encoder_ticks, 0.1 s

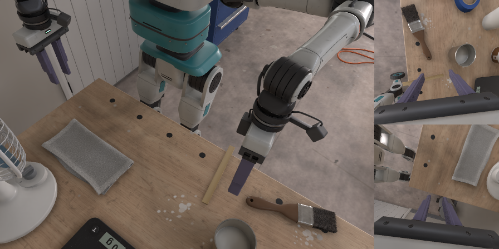R joints 101 25 -96 93 -80 88 -31, 467 -84 116, 0 0 -100, 99 15 0, 38. L joints -21 102 18 96 -81 75 -72, 443 511 118, 20 -1 -98, 97 14 20, 80. Torso joints 383. Camera 769 559 665, -53 -33 -78, -57 82 5
3194,2334,961,3111,1133,3052,1698,38,1814,3209,2257,3138,1130,2900,1224,80,383

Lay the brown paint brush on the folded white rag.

3194,2334,961,3111,1133,3052,1698,38,1836,3196,2247,3117,1111,2915,1213,80,383
